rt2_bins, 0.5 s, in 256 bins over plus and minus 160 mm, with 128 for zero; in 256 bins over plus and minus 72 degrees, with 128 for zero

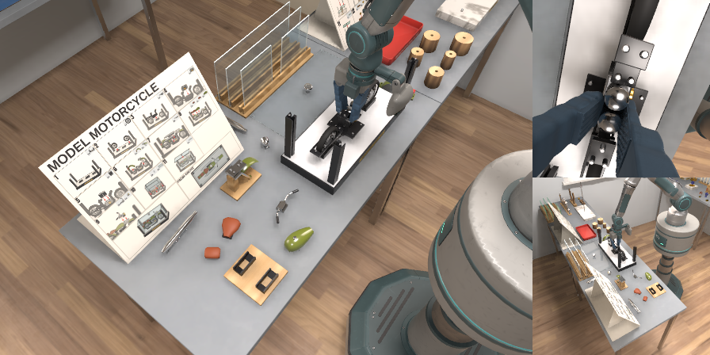R 501 -126 856, 0 0 -100, -100 0 0, 21. Base. Camera 192 595 1706, 36 -42 -83, -78 -62 -2

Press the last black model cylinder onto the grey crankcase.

0 128 128 129 128 128 128 154 128 128 128
